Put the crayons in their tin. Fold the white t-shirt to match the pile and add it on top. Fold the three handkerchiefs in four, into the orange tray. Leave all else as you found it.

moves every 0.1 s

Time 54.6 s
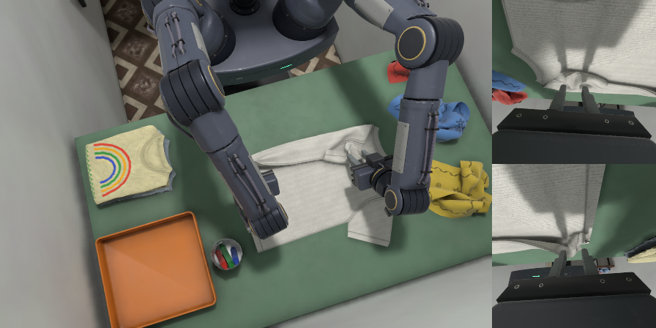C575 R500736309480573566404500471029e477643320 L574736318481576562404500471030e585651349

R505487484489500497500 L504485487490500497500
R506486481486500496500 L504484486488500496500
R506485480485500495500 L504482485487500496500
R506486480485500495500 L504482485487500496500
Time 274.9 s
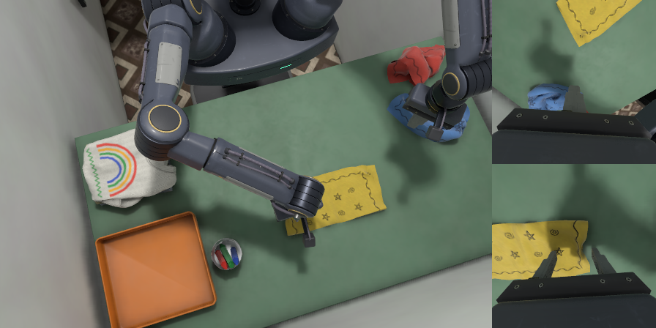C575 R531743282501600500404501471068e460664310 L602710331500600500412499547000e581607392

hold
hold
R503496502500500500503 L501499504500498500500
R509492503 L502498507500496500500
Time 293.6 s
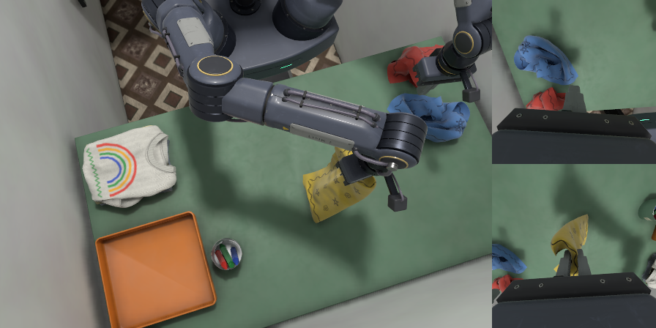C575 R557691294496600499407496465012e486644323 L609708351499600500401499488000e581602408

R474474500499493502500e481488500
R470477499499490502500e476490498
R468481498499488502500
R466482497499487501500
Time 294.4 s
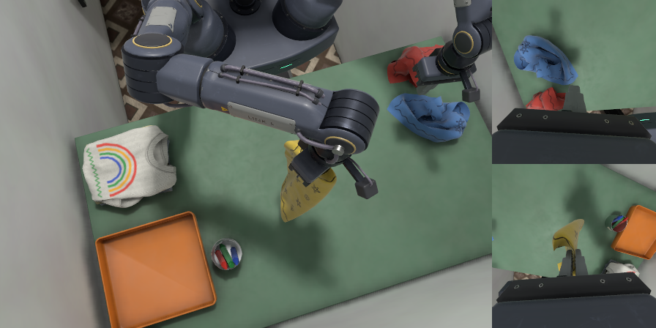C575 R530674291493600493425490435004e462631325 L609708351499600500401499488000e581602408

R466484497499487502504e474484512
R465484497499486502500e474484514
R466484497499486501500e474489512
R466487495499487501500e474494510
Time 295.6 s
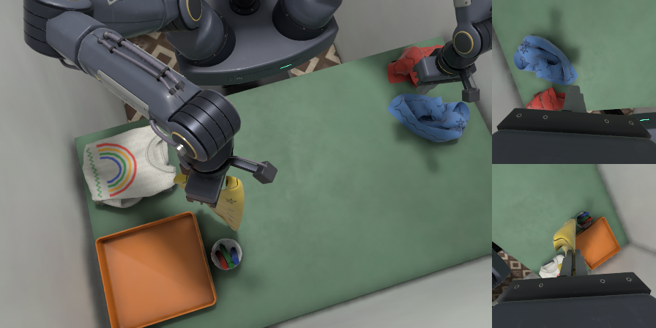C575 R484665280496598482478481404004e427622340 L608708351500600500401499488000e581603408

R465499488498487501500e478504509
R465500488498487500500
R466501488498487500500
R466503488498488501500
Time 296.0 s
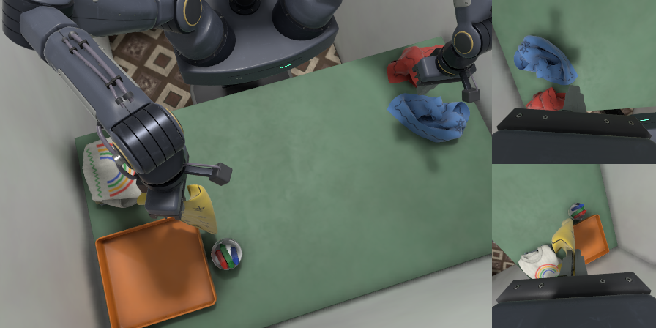C575 R469666274500598479498479402004e418624344 L608708351500600500401500488000e581602408

R466505487498489501500
R467508486498490500500e484511502
R469510486499491500500
R468512486499491500500
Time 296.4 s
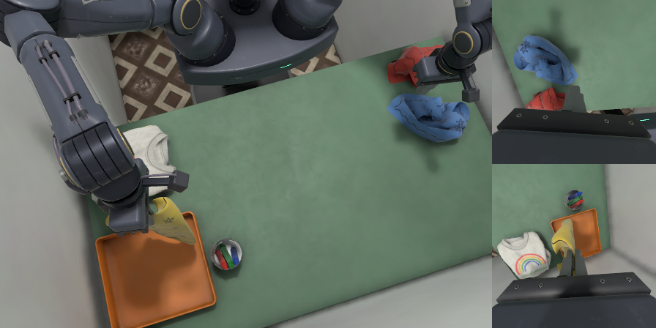C575 R454669267503597477514477404004e411628346 L608708351500600500401500488000e581602408

R468511486498491500500
R471510486498492500500
R475509488499493500500
R481506492499495500500
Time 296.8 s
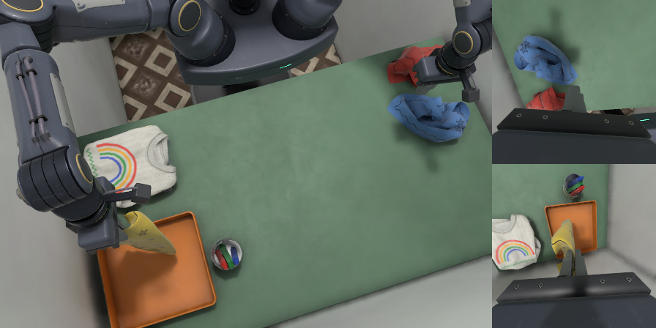C575 R443674261506597476524475406004e407633345 L608708351500600500401500488000e581602408

R489503496499497500500
R495501499
Re499505497
hold
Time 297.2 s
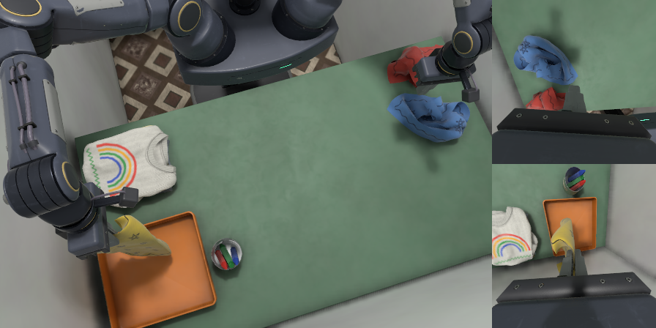C575 R438675259507597475528474408004e405634345 L608708351500600500401500488000e581603408

hold
hold
hold
R501499501
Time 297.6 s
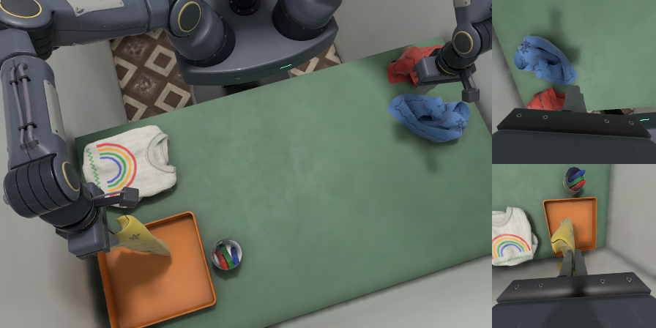C575 R438675259507597475528474408004e405635345 L608708351500600500401500488000e581603408

R502499501500499500500
hold
hold
hold
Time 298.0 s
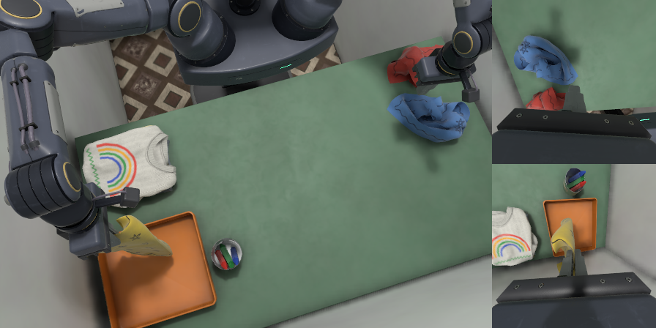C575 R439675259508597475529474408004e406635345 L608708351500600500401500488000e581603408

hold
hold
hold
hold
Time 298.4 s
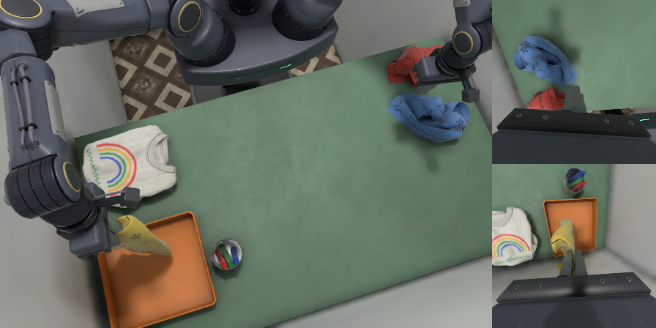C575 R439675259508597475529474408004e406635345 L608708351500600500401500488000e581603408

hold
R501502502
R501506503
R502512503500499500500
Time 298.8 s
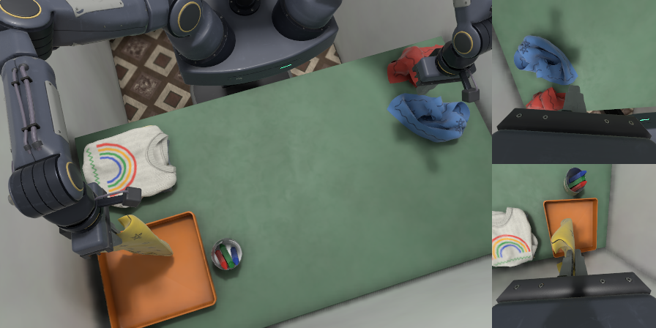C575 R439677260508597475529474408004e405635345 L608708351500600500401500488000e581603408

R503516503500498500500
R504519499500498500500
R504520495499498500500
R506519490
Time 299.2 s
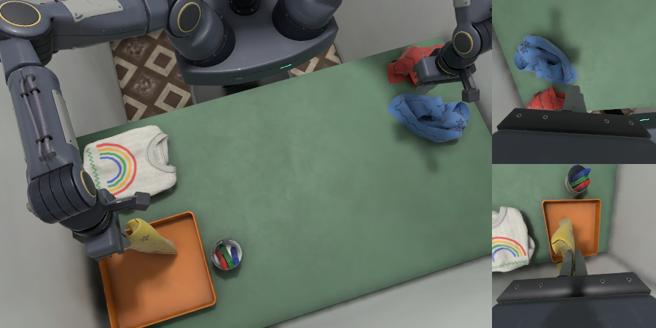C575 R440685258508597475531474409004e404638344 L608708351500600500401500488000e581603408

R506517486
R506516482498500499500
R506516481
R506516482498500500500e505516483
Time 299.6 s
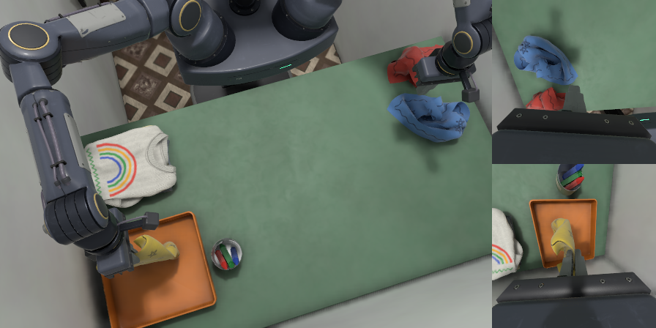C575 R443694250509596474531472409004e406643338 L608708351500600500401500488000e581603408

R506516482498500500500
R506517482498500499500
R505517483498500499500
R505516483497500500500
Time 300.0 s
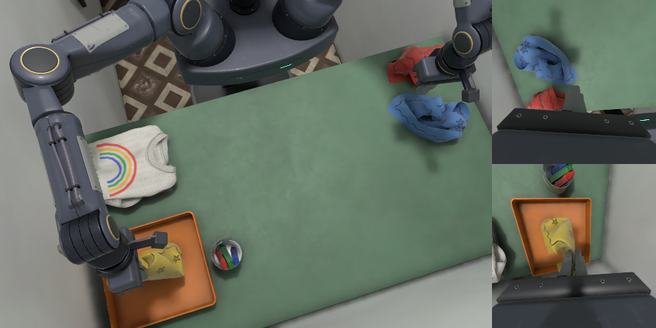C575 R446702241510595471531469410004e409650331 L608708351500600500401500488000e581602408

R505517484497500500500
R506516485498500499500
R504513487498500499500
R503509491
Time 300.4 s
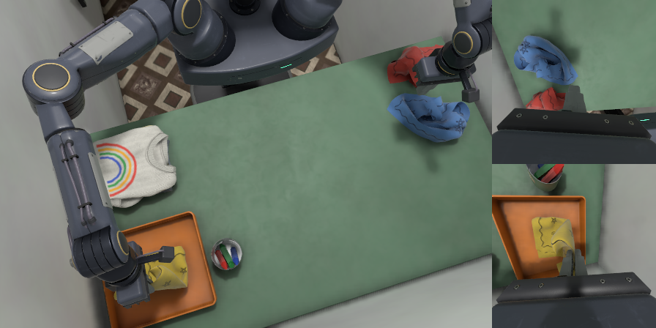C575 R448709235511594469531467411004e412655326 L608708351500600500401500488000e581602408

R502505495499500500500
R501502498
hold
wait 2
R500500500
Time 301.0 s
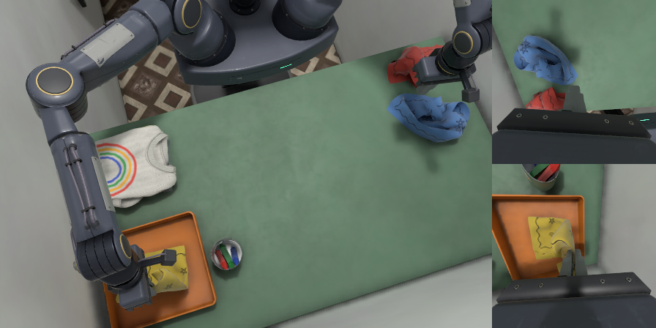C575 R448710233511594468531466411004e413656325 L608708351500600500401500488000e581602408

R500503498499501500500
R501507496499502500500
R501510493499502500500
R501513491499503500500e506513492
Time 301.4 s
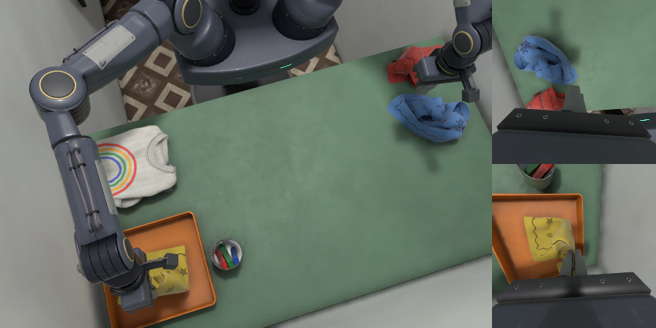C575 R449714231510594467529465411004e414658324 L608708351500600500401500488000e581602408

R500514491499504500500
R500515495499503500500
R500515499499503500500
R499516504499503500500
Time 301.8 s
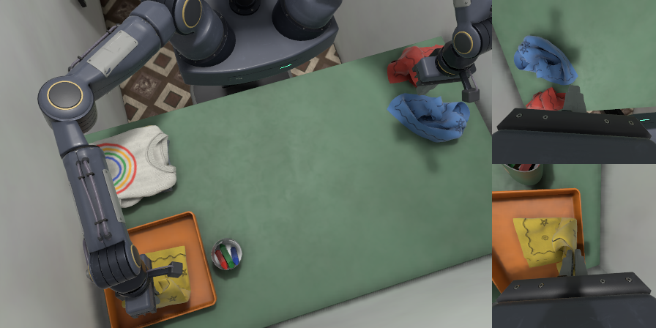C575 R449721228509593466524465410004e415662322 L608708351500600500401500488000e581602408

R498515508498502499500
R498514511498502499500
R498513513
R498513514499501500500
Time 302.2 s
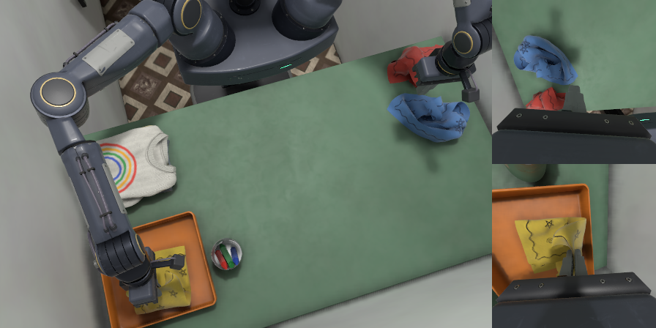C575 R448727232509593463521462410004e410663325 L608708351500600500401500488000e581602408

R498512514
R498512515e489503508
R497512515499501500500e489503508
R497513515e489502509
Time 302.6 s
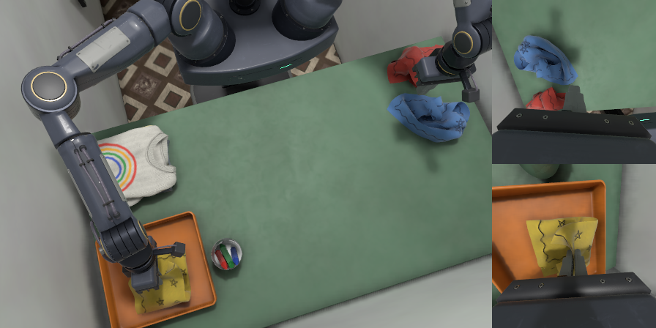C575 R447734238508592462520461410004e405663328 L608708351500600500401500488000e581602408

R498512514
R498511514499500499500
R498509512
R498507509
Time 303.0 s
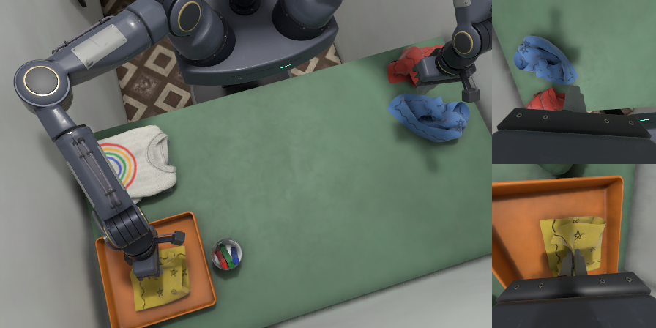C575 R446739244509591461519460411004e401663332 L608708351500600500401500488000e581602408

R500504506
R500502503
hold
hold
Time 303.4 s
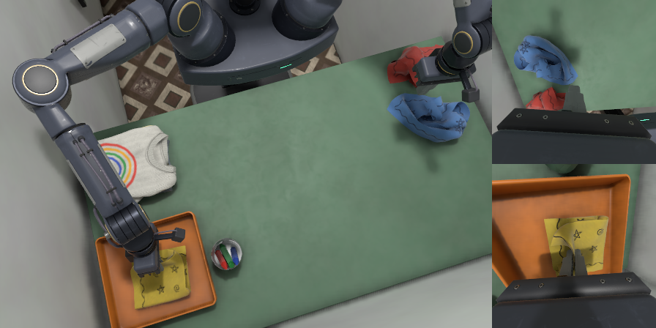C575 R445740245509592461519460410004e401664332 L608708351500600500401500488000e581602408

hold
R501499502
R501501502
R502503503
R503504504
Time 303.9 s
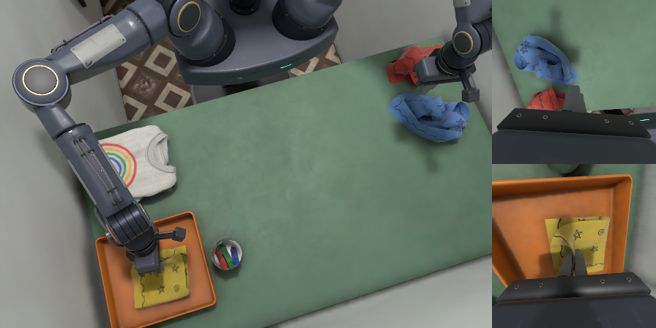C575 R446741246509592461519460410004e401664332 L608708351500600500401500488000e581602408

R503503504
R501502503
hold
R500500501
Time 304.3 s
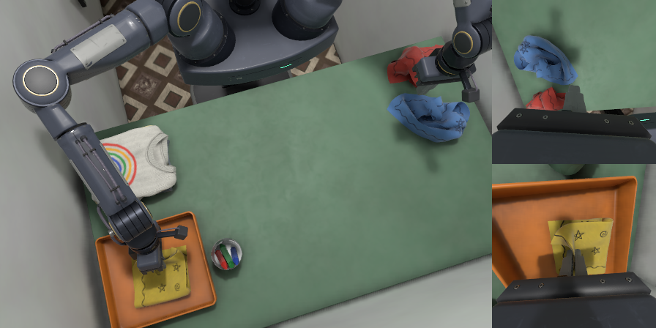C575 R446743247509592461519460410004e401664332 L608708351500600500401500488000e581602408

hold
hold
R501499501499500500526
hold
hold
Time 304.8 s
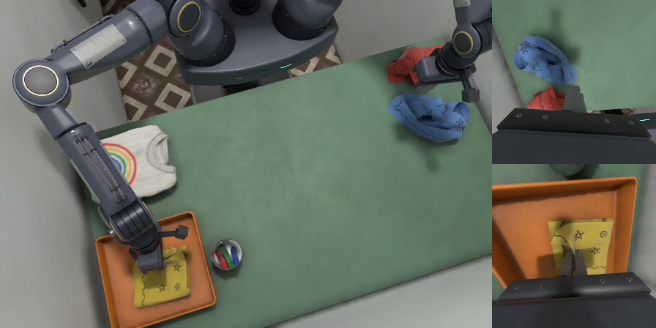C575 R447743247509591460519459411004e401664332 L608708351500600500401500488000e581602408

hold
hold
hold
hold
hold
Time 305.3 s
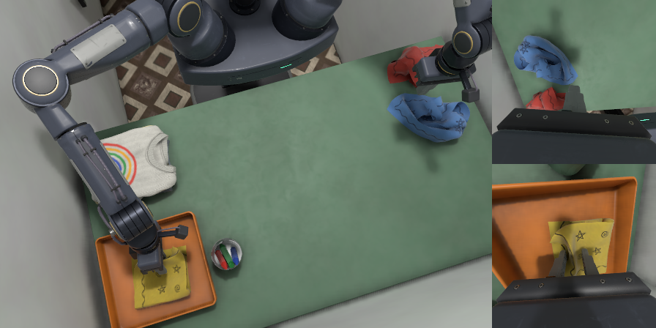C575 R447743247509591460519459411030e401664332 L608708351500600500401500488000e581602408

R500496502501500501500
R499493503
R499488504502500500500
R499485507503500500500
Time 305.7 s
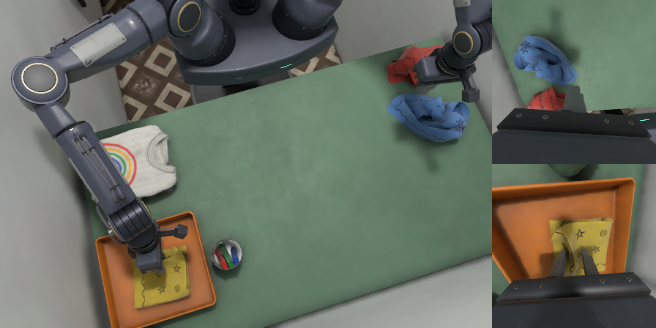C575 R446740248508592462519461410030e401662333 L608708351500600500401500488000e581602408

R500480508503500501500e500492503
R500477509504500501500
R500477509506500501500
R501477508506500501500
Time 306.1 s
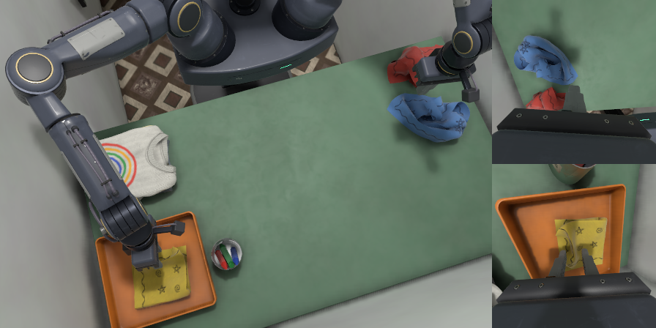C575 R446731251507595468520467408030e401657334 L608708351500600500401500488000e581603408

R502477508506500501500
R502476508506500501500
R502480508505500501500
R501482507504500501500
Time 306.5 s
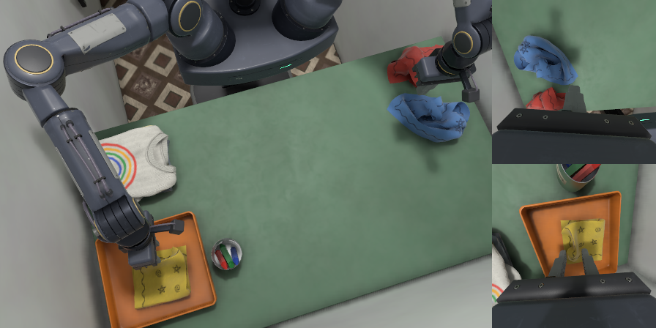C575 R447722254506597475520475405030e404652334 L608708351500600500401500488000e581603408

R501487505503500501500
R501492503502500501500
hold
hold
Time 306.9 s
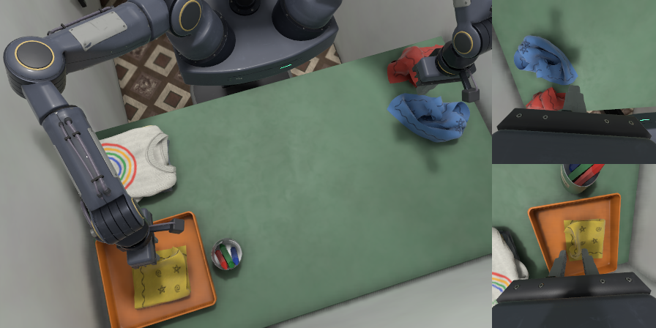C575 R447718255504598480521479404030e405650334 L608708351500600500401500488000e581603408

hold
R500499501
R500499501500500500540
R500500501501502500540e499504499
R499501501501505500540
R499502500501508500540
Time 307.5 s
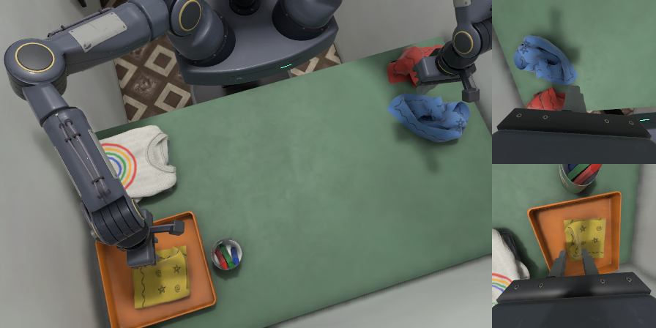C575 R447718255504598481517480404033e405650334 L608708351500600500401500488000e581602408

R499502500502512499539
R499504500502515499500
R499505500502515499500
R499505500502516499500
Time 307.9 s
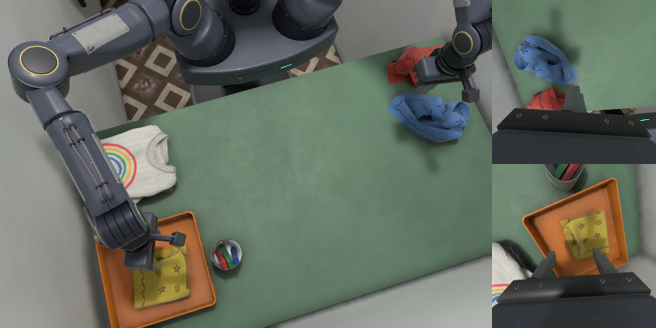C575 R446720255501599483497483401072e407650332 L608708351500600500401500488000e581602408

R499505500503517500500
R499505500503516500500e506505493
R499505499503516499500e504507494
R499505500502516499500e505505494
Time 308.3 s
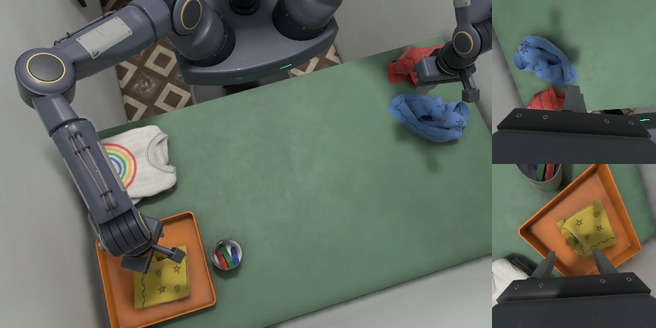C575 R446723254498599488472488405072e409652329 L608708351500600500401500488000e581602408

R498504500502516499500
R498505500503516499500
R499505500503516499500
R499505500502516500500
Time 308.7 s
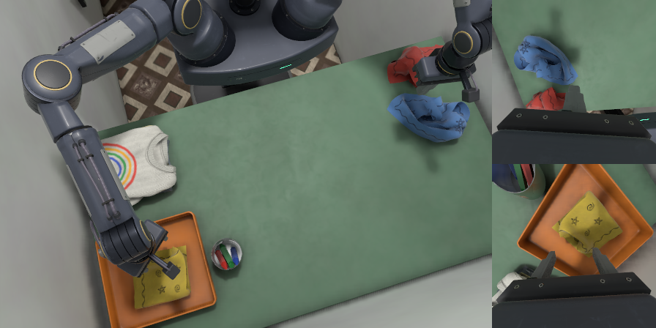C575 R445726254497600492449492414072e412653327 L608708351500600500401500488000e581603408

R498505499502516500500
R499506499502516499500
R499506499502517499500
R499506500501516499500e502508495
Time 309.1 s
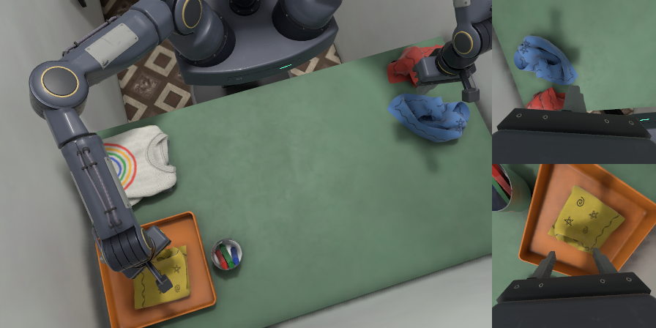C575 R444728253497600497429495430072e414655325 L608708351500600500401500488000e581603408

R499507500501516499500
R499508499501517499500
R499508499500517498500
R499507499500516498500
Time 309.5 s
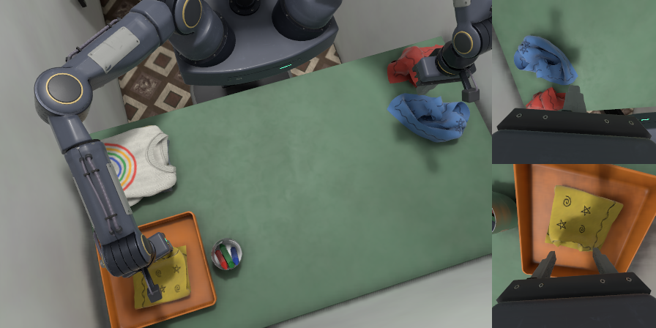C575 R444732252498600499413498450072e415657324 L608708351500600500401500488000e581603408

R499507499501516499500
R500508499501515499500
R500510499500513499500
R500513500500510499500
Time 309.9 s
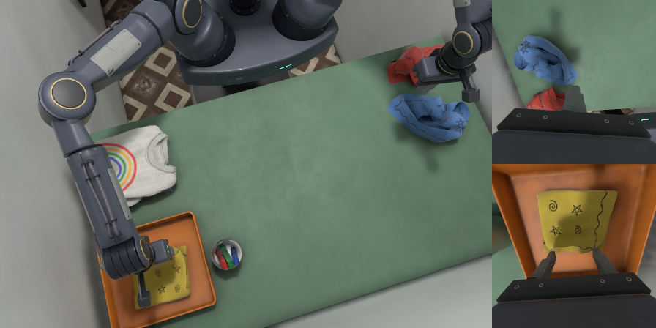C575 R444736251500600500404500471072e416659323 L608708351500600500401500488000e581603408

R500515500500507499500
R499516500
R500516501e499512497
R500512501e499510498
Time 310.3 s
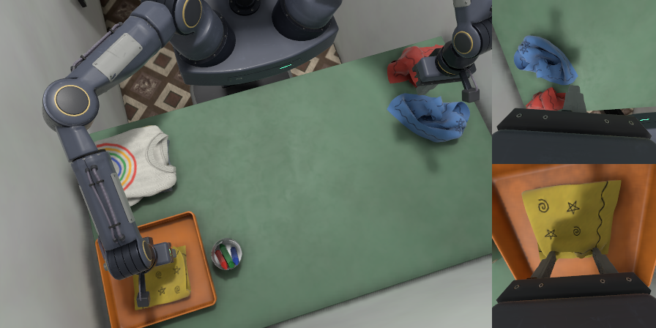C575 R444744251501600500403501477072e416663321 L608708351500600500401500488000e581603408

R500507501e500506498
hold
hold
R500500501
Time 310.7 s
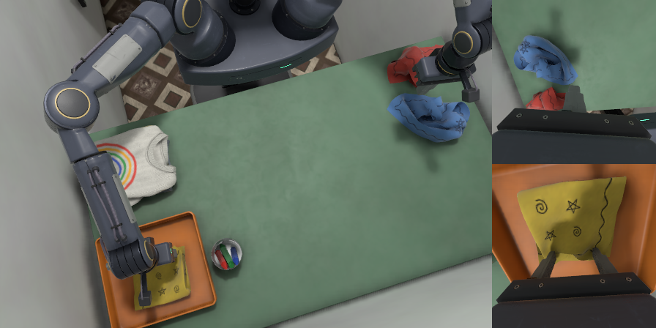C575 R444746251501600500403501477072e415665321 L608708351500600500401500488000e581602408

hold
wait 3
R500499501500500500536
hold
hold
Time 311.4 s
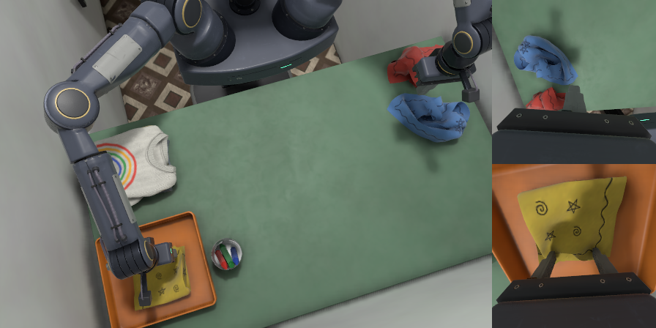C575 R444746251501600500403501477072e415665321 L608708351500600500401500488000e581602408

hold
hold
hold
hold
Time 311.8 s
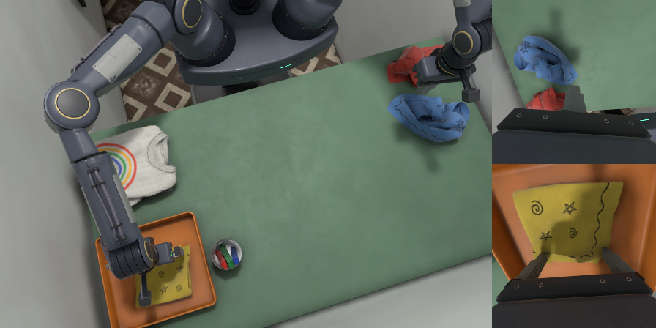C575 R444746251501600500403501477108e415665321 L608708351500600500401500488000e581602408

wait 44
R501499501
R502500501
R502500502
R502499502
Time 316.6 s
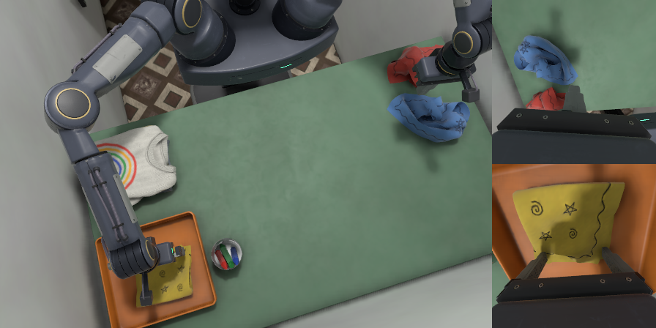C575 R444746251501600500403501477108e415665321 L608708351500600500401500488000e581602408

hold
R501499501
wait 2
R500497501
R500494500
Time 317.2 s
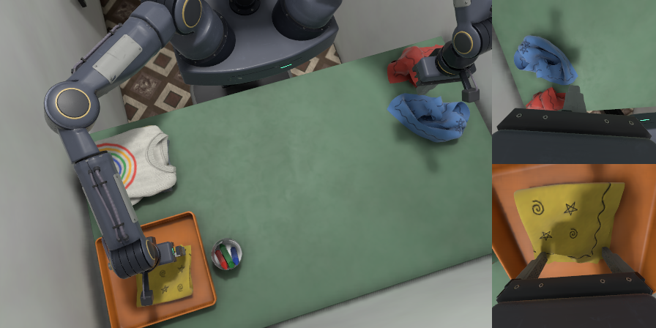C575 R444745251501600500403501477108e415664321 L608708351500600500401500488000e581602408

R501490500
R501486500
R501485500
R500486500
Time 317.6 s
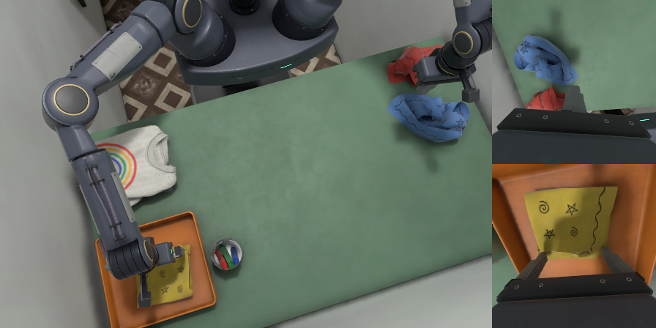C575 R445741251501600500403501477108e416662322 L608708351500600500401500488000e581602408

R500489500
R500492500
hold
hold
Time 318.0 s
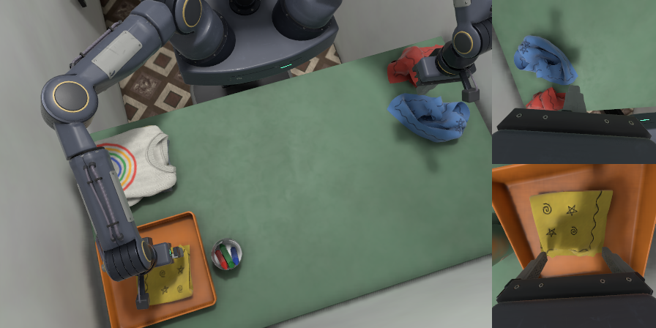C575 R445737251501600500403501477108e416660322 L608708351500600500401500488000e581602408

hold
R501499499499500500493
R503499496
R506498491498500500500
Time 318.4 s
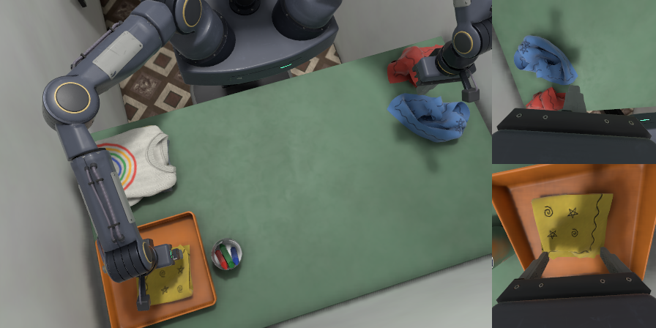C575 R446737249501600499403500477101e417660321 L608708351500600500401500488000e581602408

R507498488496500499493
R508499486495500499500
R508501485496500500493e509510493
R508506486497500500500
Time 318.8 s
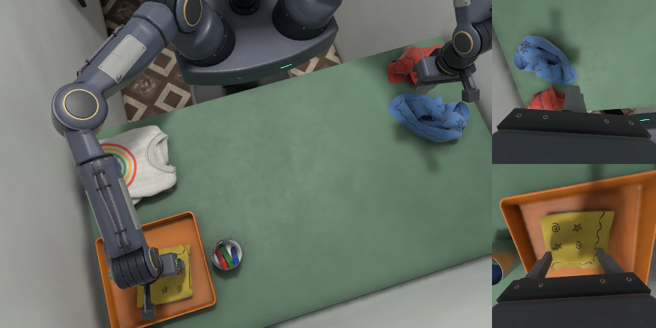C575 R449737243501600494403500477087e420663319 L608708351500600500401500488000e581602408

R507511488498500499493
R505512490
R504512493499500500493
R503509496
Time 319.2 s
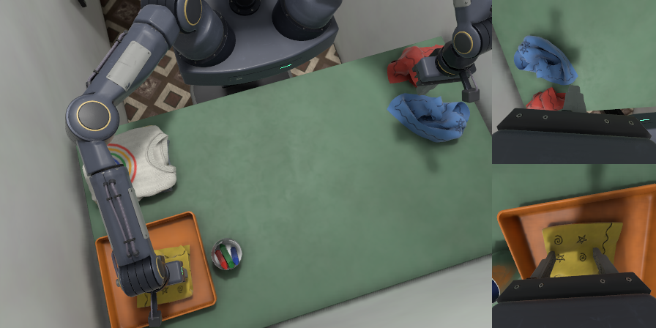C575 R451743238502600492403500477073e424668316 L608708351500600500401500488000e581602408

R501506498500500500493
hold
R500500501500500500493
hold
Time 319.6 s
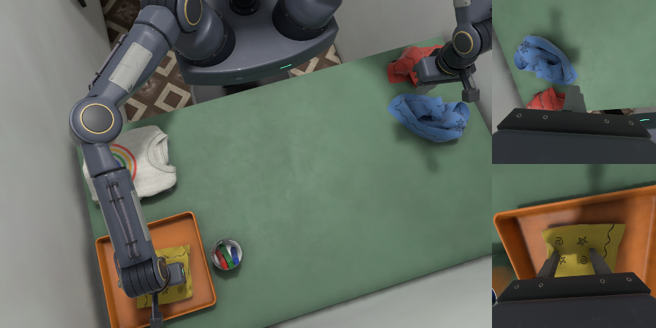C575 R452745238502600492403501477059e426669315 L608708351500600500401500488000e581602408

R500499501499500500493
hold
R500499501500500500493
hold
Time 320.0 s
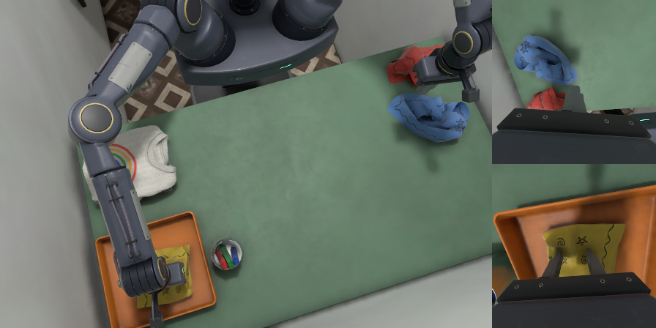C575 R452745238502600492403500477045e425669315 L608708351500600500401500488000e581602408

R501499501500500500493
hold
R500499501500500500493
hold
